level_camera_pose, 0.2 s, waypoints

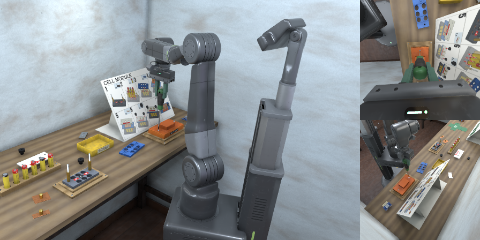R -44 543 1461, 0 100 0, -85 0 52, 31. Base. Camera 1587, 3 41 91, 100 -8 0
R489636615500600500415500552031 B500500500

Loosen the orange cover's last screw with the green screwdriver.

R489636615500600500449500586022
